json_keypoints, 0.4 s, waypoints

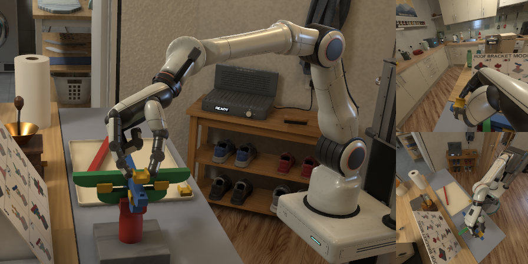R 774 252 234, 9 66 -74, 99 -15 -1, 14, tips 21 42 177, 22 90 178, 9 64 89, -14 61 80, -31 60 72. Base. Camera 1127 1222 709, -41 -84 -35, -91 41 7
{"arm": {"points": [763.4, 172.8, 322.9, 757.5, 254.8, 233.8, 791.3, 249.5, 233.3], "thumb": [21.2, 41.6, 176.6], "index": [21.7, 90.1, 178.0], "middle": [9.3, 64.1, 89.2], "ring": [-14.1, 61.0, 79.7], "little": [-31.3, 59.6, 72.1]}, "base": [0.0, 0.0, 0.000]}

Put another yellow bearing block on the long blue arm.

{"arm": {"points": [767.3, 197.2, 315.6, 769.0, 278.4, 226.6, 788.8, 275.3, 226.5], "thumb": [22.0, 50.7, 174.6], "index": [22.8, 81.4, 175.9], "middle": [9.2, 64.1, 89.1], "ring": [-14.3, 60.8, 79.6], "little": [-30.8, 59.6, 72.0]}, "base": [-0.1, -0.2, 0.000]}
